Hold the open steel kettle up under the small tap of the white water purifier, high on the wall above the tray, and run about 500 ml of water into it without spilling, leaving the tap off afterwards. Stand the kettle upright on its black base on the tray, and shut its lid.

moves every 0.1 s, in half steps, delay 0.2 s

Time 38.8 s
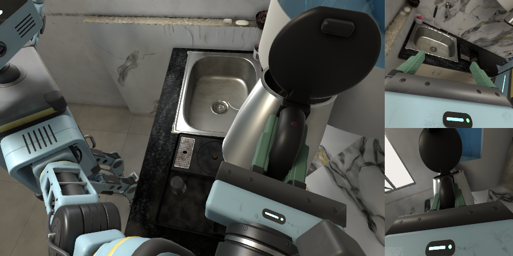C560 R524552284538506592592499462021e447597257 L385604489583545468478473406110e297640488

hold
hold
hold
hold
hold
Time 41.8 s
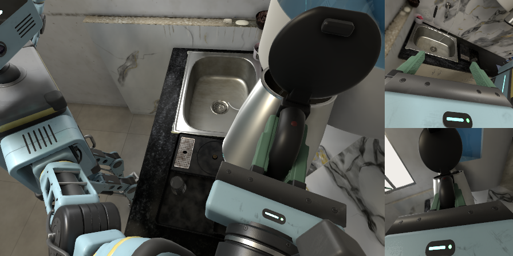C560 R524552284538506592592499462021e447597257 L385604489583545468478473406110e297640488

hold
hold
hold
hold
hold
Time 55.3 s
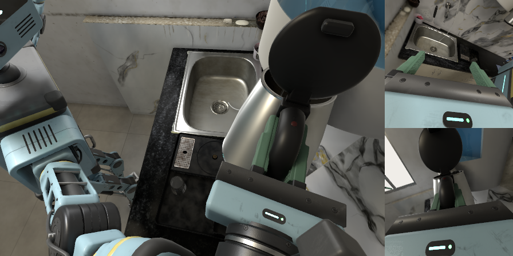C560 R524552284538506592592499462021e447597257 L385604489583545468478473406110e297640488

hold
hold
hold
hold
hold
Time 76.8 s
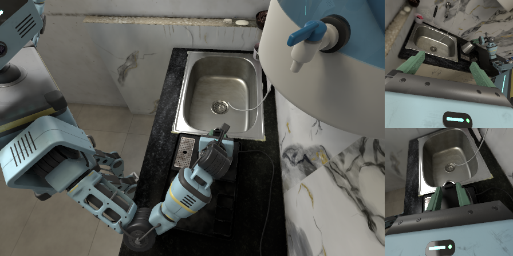C560 R514673347514560579598501482037e450676264 L385604489583545468478473406110e297641488

R487430431
R487438423
R488442426
R491456444
R492470463
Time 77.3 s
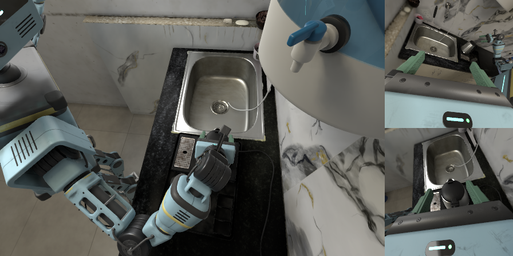C560 R511654333514560579598500482080e450668257 L385604489583545468478473406110e297640488

R497486480
hold
R500502500
hold
R500500500
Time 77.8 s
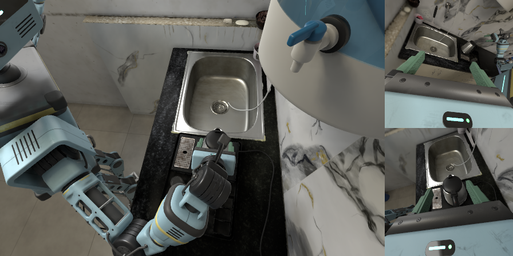C560 R509647324514560579598500483080e449665255 L385604489583545468478473406110e297640488

hold
R502502499
R502502501
R502502501
hold
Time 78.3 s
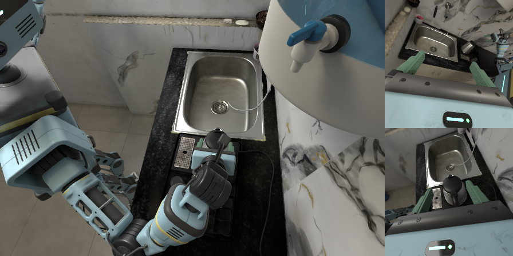C560 R509647324514560579598500483080e449665255 L385604489583545468478473406110e297640488

hold
hold
hold
hold
hold
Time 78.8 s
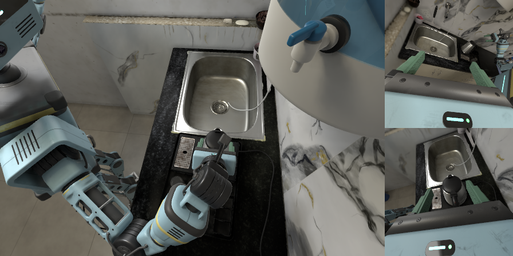C560 R510647324514560579598500483080e449665255 L385604489583545468478473406110e297640488

hold
hold
hold
hold
hold
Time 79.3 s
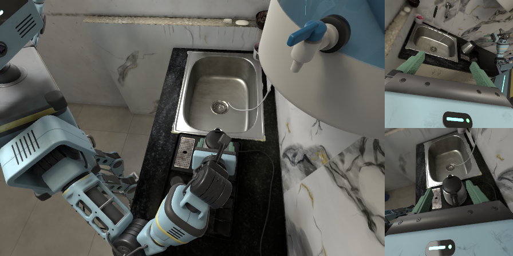C560 R510647324514560579598500483080e449665255 L385604489583545468478473406110e297640488

hold
hold
hold
hold
hold
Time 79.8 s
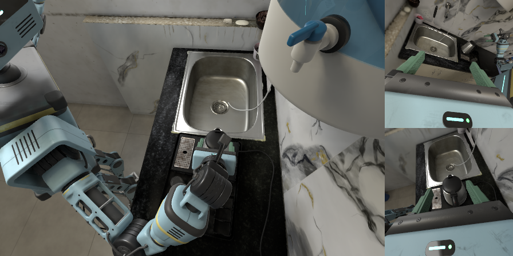C560 R510647324514560579598500483080e449665255 L385604489583545468478473406110e297640488

done
